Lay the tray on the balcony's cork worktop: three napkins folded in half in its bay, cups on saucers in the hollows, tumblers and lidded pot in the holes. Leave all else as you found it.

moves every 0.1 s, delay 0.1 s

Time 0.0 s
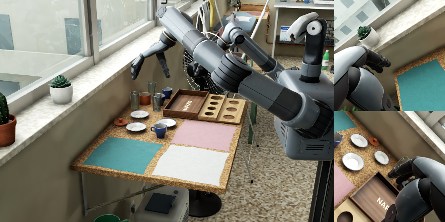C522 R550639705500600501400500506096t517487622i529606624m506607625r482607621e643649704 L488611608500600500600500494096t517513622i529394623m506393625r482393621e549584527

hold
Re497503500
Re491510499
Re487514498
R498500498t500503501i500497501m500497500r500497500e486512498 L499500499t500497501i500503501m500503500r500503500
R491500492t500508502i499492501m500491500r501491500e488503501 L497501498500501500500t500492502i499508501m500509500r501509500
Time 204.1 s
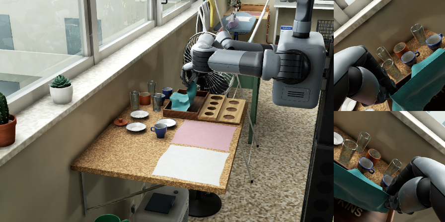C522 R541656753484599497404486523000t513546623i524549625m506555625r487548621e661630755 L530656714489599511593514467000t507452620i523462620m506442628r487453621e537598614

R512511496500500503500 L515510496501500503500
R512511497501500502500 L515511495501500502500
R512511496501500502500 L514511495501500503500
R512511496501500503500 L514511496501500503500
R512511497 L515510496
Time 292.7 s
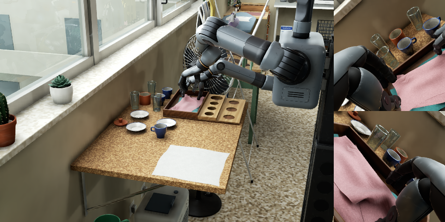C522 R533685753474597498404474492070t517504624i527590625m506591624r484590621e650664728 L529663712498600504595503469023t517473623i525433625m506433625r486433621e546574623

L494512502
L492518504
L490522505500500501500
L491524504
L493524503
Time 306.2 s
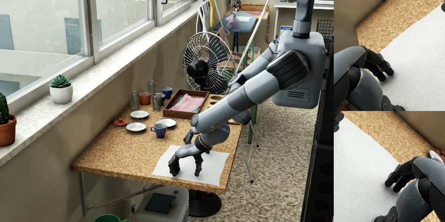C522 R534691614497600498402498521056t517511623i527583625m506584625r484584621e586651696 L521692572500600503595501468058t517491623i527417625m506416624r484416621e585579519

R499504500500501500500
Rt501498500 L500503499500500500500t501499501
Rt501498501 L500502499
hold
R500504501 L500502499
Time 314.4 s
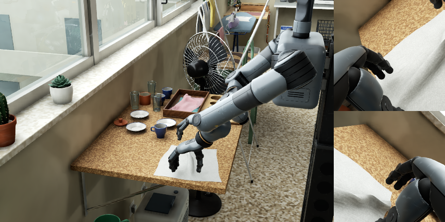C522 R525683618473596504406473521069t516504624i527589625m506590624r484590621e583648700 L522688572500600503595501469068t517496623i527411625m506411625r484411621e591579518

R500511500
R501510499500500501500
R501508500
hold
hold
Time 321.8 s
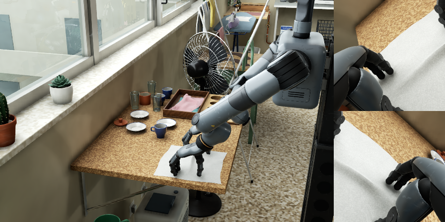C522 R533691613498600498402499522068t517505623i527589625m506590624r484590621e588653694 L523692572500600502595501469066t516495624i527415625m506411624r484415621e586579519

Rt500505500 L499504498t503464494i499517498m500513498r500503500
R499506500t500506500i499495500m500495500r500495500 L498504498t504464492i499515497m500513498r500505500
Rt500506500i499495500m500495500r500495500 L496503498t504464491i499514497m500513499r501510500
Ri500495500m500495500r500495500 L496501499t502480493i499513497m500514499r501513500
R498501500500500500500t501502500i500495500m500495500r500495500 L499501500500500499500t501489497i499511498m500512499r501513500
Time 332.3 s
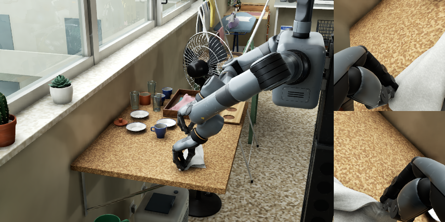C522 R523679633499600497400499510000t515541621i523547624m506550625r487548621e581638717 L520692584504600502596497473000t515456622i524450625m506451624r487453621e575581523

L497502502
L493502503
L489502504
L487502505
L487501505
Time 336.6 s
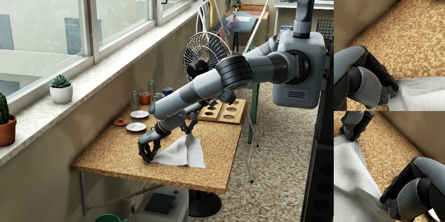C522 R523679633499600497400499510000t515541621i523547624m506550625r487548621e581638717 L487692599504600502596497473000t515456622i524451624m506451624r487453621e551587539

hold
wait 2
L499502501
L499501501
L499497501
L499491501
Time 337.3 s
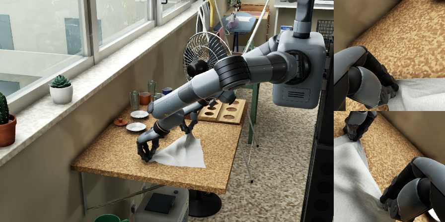C522 R523679633499600497400499510000t515541621i523547624m506550625r487548621e581638717 L485692600504600502596497473000t515456622i524451624m506451624r487453621e551587539

L501487500
L503487499
L505488499
L507488499i499517491m500507495r500496500
L510489499t504481491i499511494m500504497
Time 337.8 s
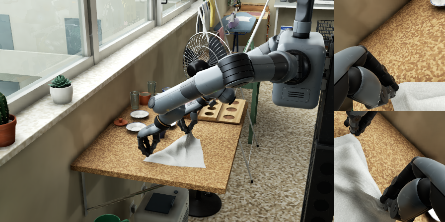C522 R523679633499600497400499510000t515541621i523547624m506550625r487548621e581638717 L487685600504600502596497473000t515456622i524451624m506451624r487452621e554584537

L513490499t503489495i499507497m500502499
L510493499t501498498i500502499m500501500
Lt500504500i500499500m500499501
hold
Lt500502500
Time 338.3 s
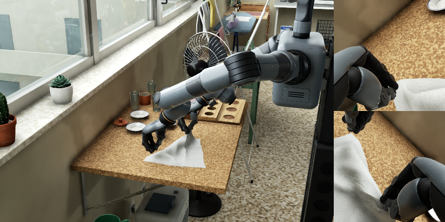C522 R523679633499600497400499510000t515541621i523547624m506550625r487548621e581638717 L491682599504600502596497473000t515458621i524448625m506449625r487449621e557583534

Lm500499500
hold
L502499500t500501500i500499500m500499500r500498500
L503499499500499500500t500512502i501488503m500489502r499487502
L505498499t500528502i502476503m500471502r498476502
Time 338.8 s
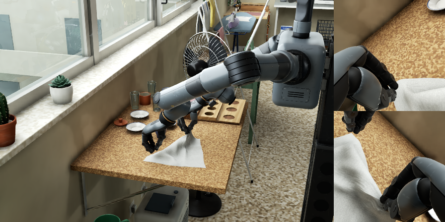C522 R522679633499600497400499510000t515541621i523547624m506550625r487548621e581638717 L491682599504600502596497474000t515462622i524445625m506446625r487446622e558583534

L508497499t501535501i503468501m500468501r497468500
L509497498500499501500t501527500m500478499
L510497498i502483498m500486498r499487498
L510498498500499501500i501492498r499493499
L510498498
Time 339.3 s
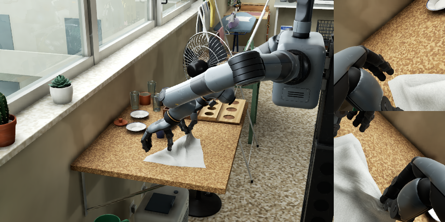C522 R523679633499600497400499510000t515541621i523547624m506550625r487548621e581638717 L496681598502600502597498475068t516496623i527411626m506412626r484414621e561582531

L510499498500499501500t501500500i500500499m500499499
L510500498
L510500498
L510500498500499500500
L510500498
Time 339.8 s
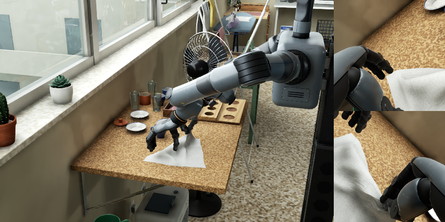C522 R522679633499600497400499510000t515541621i523547624m506550625r487548621e581638717 L501680597501600502597499477069t517496623i527411625m506411625r484411621e564581529

L510501498500499501500
L510501498
L510502499
L509503499
L509504498500499500500
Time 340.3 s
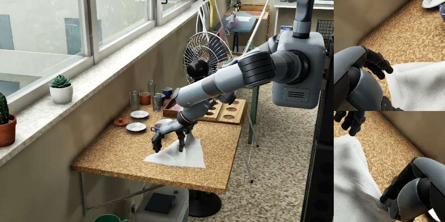C522 R522679633499600497400499510000t515541621i523547624m506550625r487548621e581638717 L506681596500600503597500477069t517496623i527411625m506411625r484411621e567581527

L509504498
L508504499
L507504499
L505503499500499501500
L503502500
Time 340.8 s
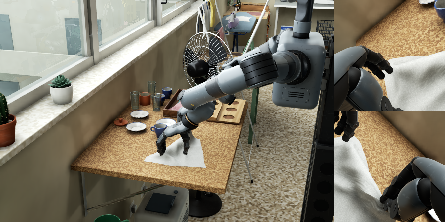C522 R522679633499600497400499510000t515541621i523547624m506550625r487548621e581638717 L510683595499600503598501479069t517496623i527411625m506411625r484411621e568581526

L502501500
hold
hold
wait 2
L500503500
L501506501
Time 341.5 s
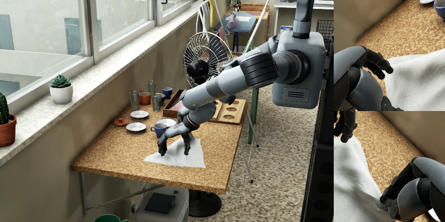C522 R522679633499600497400499510000t515541621i523547624m506550625r487548621e581638717 L511684595499600503598501479069t517496623i527411625m506411625r484411621e568582526

L501510501500501500500
L501513501
L502513500
L502511500
L501508500
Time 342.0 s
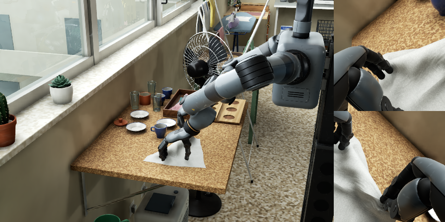C522 R522679633499600497400499510000t515541621i523547624m506550625r487548621e581638717 L511690595499600503598501478069t517496623i527411625m506411625r484411621e565584527

L501505500
hold
hold
L500500500
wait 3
L500501500
L500503501
L500503501
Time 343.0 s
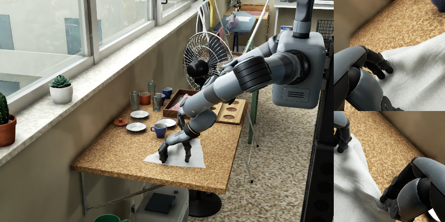C522 R522679633499600497400499510000t515541621i523547624m506550625r487548621e581638717 L512692595499600503598501478069t517496623i527411625m506411625r484411621e564585528

L501504500500500499500
Lt500499501
L501503500
hold
Lm500499501
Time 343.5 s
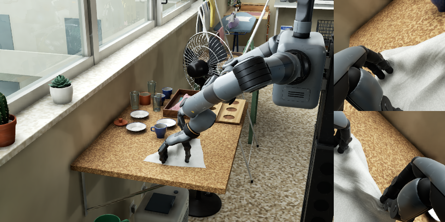C522 R523679633499600497400499510000t515541621i523547624m506550625r487548621e581638717 L512692596500600502598501478069t516496624i527411625m506411624r484411621e564585528

Lt501499500
hold
hold
Lt501499500
L500503500500500501500
hold
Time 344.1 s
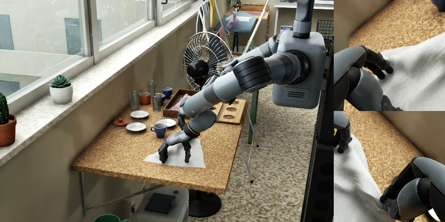C522 R523679633499600497400499510000t515541621i523547624m506550625r487548621e581638717 L512692596499600502598501478069t516496624i527411625m506411625r484411621e564585528

hold
Lt502498500
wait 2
Lt501493500i500505500m500505500r500505500
L499504500t500488501i499511500m500511500r501510500
L497504500t500487501i499511500m500512500r501511500
L497503501t501498501i499511500m500504500r501511500
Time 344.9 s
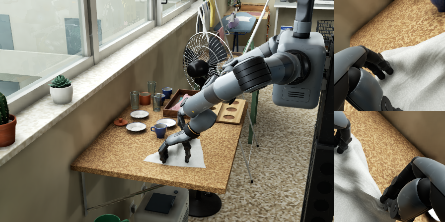C522 R523679633499600497400499510000t515541621i523547624m506550625r487548621e581638717 L511692596498600502598502478063t516496623i527418625m506414625r484418621e563585528

L496503500t502485499i500504499m500502499r500502500
L495504500t503472496i499509498m500505498
L495503500501500501500t504460492i499513497m500508498r500498500
L494503501t504461492i499514497m500509498r500502500
L495502501t503473492i499515497m500512499r501508500
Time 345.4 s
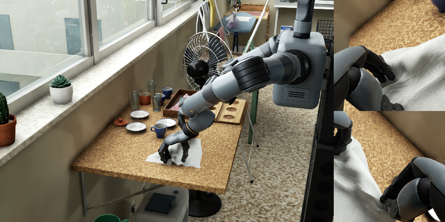C522 R523679633499600497400499510000t515541621i523547624m506550625r487548621e581638717 L510692596499600503598502478033t517476622i526431623m506422623r485422621e563586529

L497501501t500491498m500510499r501511500
L498501501t497525507i501487503m500499502r500502500
L501499500t497531508i501483504m500495503
Lt498528506m500493503
Lt499515502i501493501
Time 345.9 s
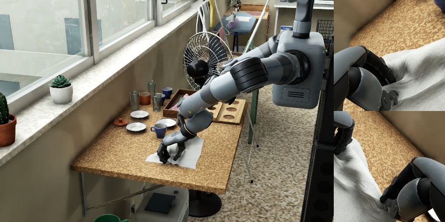C522 R523679633499600497400499510000t515541621i523547624m506550625r487548621e581638717 L508692597498600503598503478023t517470622i525431624m506429624r485428621e562586529

Lt500509501i500501500m500500499
Lt500508500i500502499m500501499
hold
hold
hold
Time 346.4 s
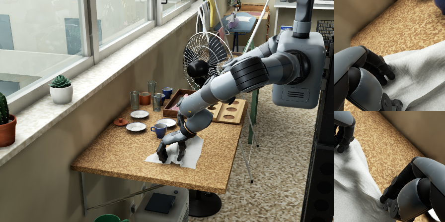C522 R522679633499600497400499510000t515541621i523547624m506550625r487548621e581638717 L508692597498600503598503478038t517481623i526427625m506426624r485427621e562586529

hold
Lt499505500
Lt499505501
L501503499t499504501
hold
L501504499
L501504499
Lt500504500
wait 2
Lt501500500i499506501m500507501r501509500
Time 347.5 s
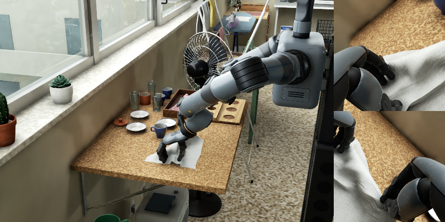C522 R523679633499600497400499510000t515541621i523547624m506550625r487548621e581638717 L508692597498600503598502478038t516481623i526426625m506426624r485427621e562586529

Lt503487501
Lt503486500i499506501m500507501r501509500
Li499508500m500509500r501506499
L499504499i499508499m500508499
hold
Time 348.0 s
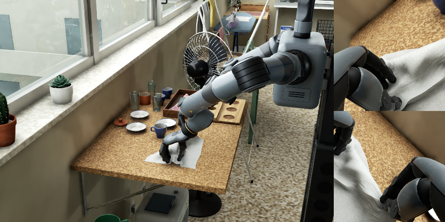C522 R523679633499600497400499510000t515541621i523547624m506550625r487548621e581638717 L509692596499600503598502478022t517475625i525437625m506437625r486438621e563586529

R498501501 Lt502491499
L497504501
hold
L497504500
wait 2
R498501500 Lt499514499i501494500m500493499r499492500
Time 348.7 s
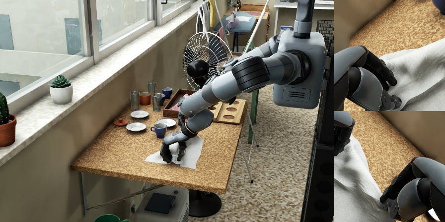C522 R523679633499600497400499510000t515541621i523547624m506550625r487548621e581638717 L509692596499600503598502478019t517475625i525440625m506440625r486439621e562586529

Lt499516498
Lt499517498i501494500m500492500r499491500
Lt499514499i501492500m500491501r499490500
Lt499515499i501491500m500490501r499491500
Lt499514500i501491500
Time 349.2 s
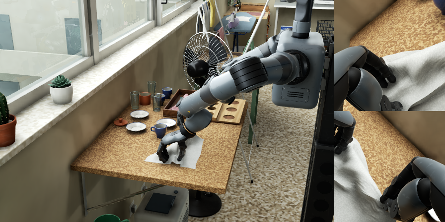C522 R522680634499600497401500510000t515541621i523547624m506550625r487548621e581638717 L508692597498600503598502478038t516485623i526431625m506430624r485427621e562586529

Lt499513500m500495500
Lt499510500i500497500
Lt499510499
Lt499510499
Lt499510499
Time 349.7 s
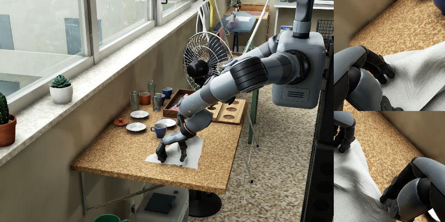C522 R522680634499600497400499510000t515541621i523547624m506550625r487548621e581638717 L508692597498600503598502478054t515494622i526424625m506423624r485422621e562586529

Lt499509499
Lt499509499
Lt499509498
Lt499509498
L501503498t499509498
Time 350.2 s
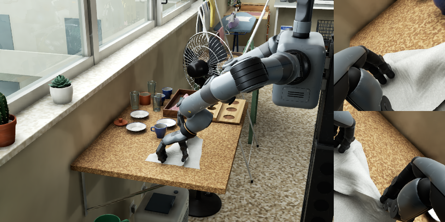C522 R522679634499600497400499510000t515541621i523547624m506550625r487548621e581638717 L508692597498600503598502478059t514499621i526424625m506424624r485422621e562586529

L501503498500500499500t499508499
L501504499499500498500
hold
hold
hold
